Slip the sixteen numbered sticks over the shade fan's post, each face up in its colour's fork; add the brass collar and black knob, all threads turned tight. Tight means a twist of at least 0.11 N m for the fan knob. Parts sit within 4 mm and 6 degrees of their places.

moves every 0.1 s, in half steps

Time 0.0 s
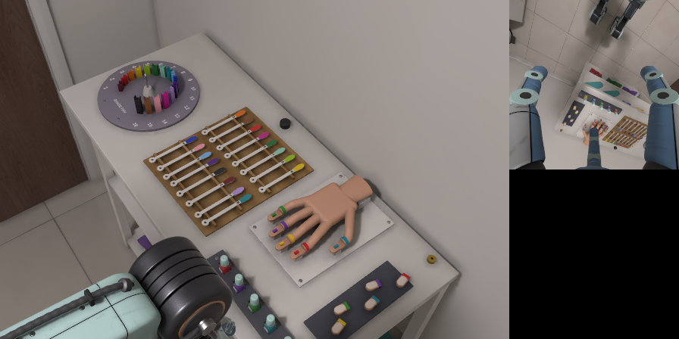C550 R485677307499600500443500582142t500418647i571541647m429541647e416611255

hold
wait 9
R500496500
R500484500e500486500
R500470500e500470500
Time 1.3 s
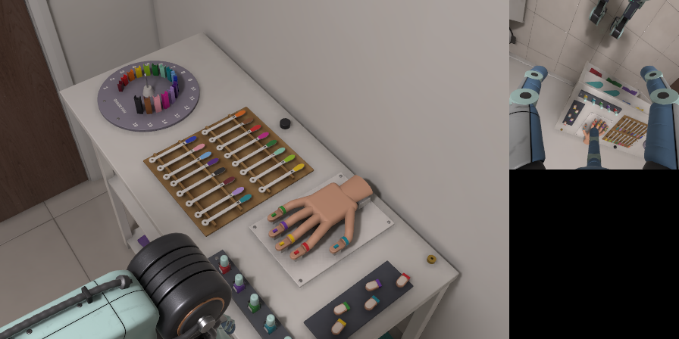C550 R485674307500600500443500582142t500418647i571541647m429541647e416610255

R500458500e500460500
R500450500e500460500
R500448500e500460500
R500454500e500460500
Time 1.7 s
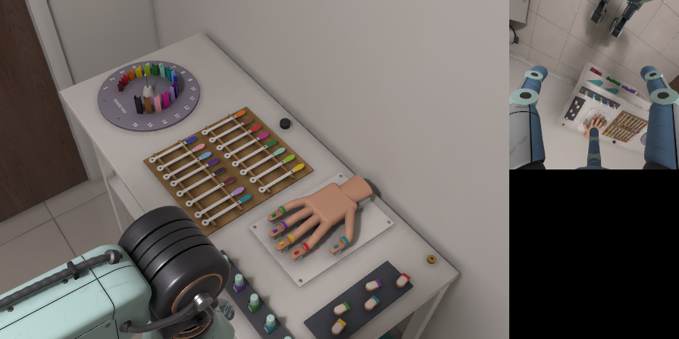C550 R485664307499600500443500582142t500418647i571541647m429541647e416601255

R503460501e500460500
R501462502e500460500
R500458500e499460498
R500458500e497458499
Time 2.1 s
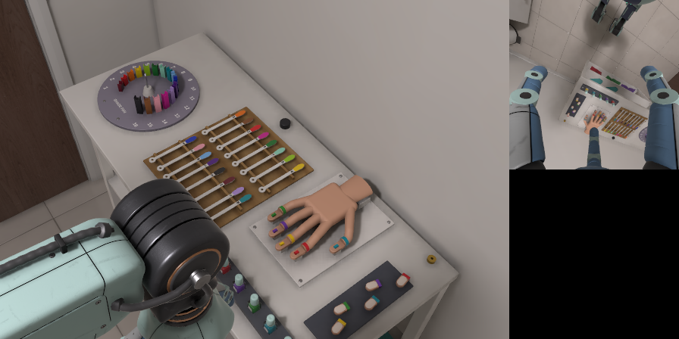C550 R485655307500600500443500582142t500418647i571541647m429541647e416592255

R500460500e500456500
R500460500e500454500
R502464499e500454500
R500474500e500454500
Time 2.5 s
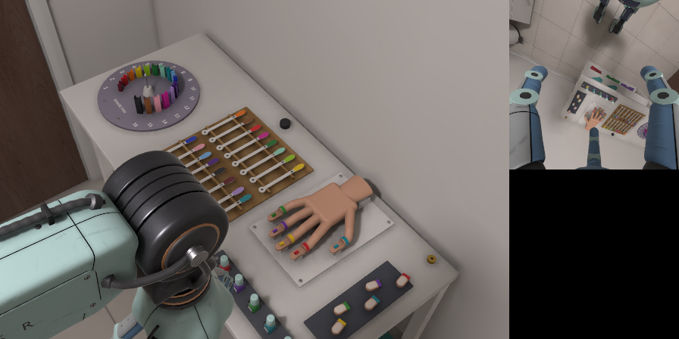C550 R486646307500600500443500582142t500418647i571541647m429541647e416583255

hold
hold
R497504499
hold
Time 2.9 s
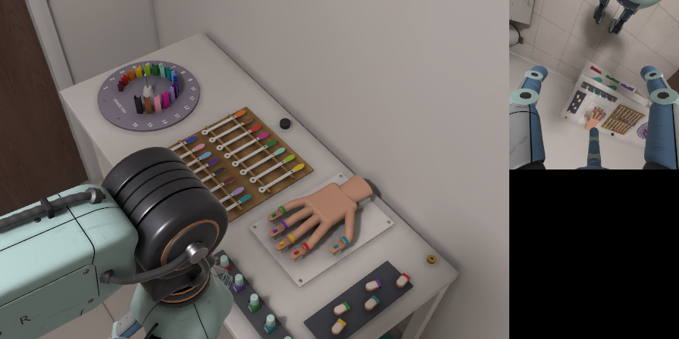C550 R485646307499600500443500582142t500418647i571541647m429541647e416579255

hold
R511526494t500503500i497498500m503498500
R519556488500506500500t500512500i490494500m510494500
R524576482500524500500i490494500m510494500
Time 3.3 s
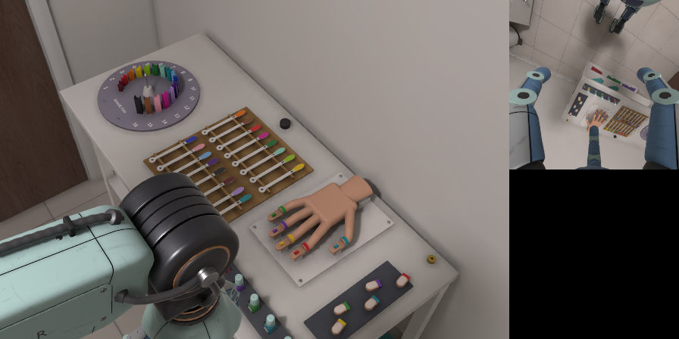C550 R488654305499600500447500585132t500426647i564537647m436537647e417579256

R527588479500546500500t500510499i491495499m509495499
R529592478499564498500t500507499i491495499m509495499
R529596478499576498500t500506500i490495500m510495500
R529594478501584497500t500505500i489494500m511494500
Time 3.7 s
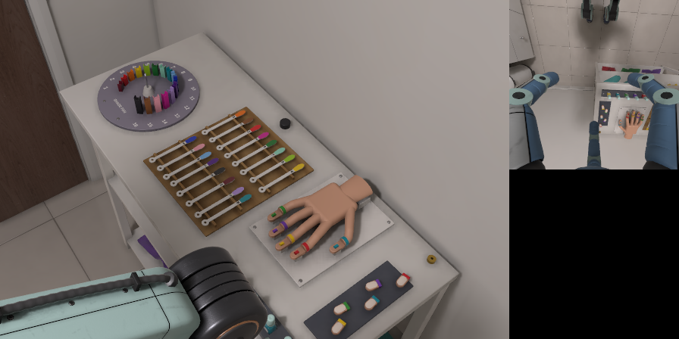C550 R494675300499600500493500600108t500435646i553531647m447531647e423580260

R529594478501588497500t500506500i489494500m511494500
R529594478500586500500t500507500i490494500m510494500
R529594480500580500500t500508500i490494499m510494499
R529596478499570498500t500509500i490494495m510494495
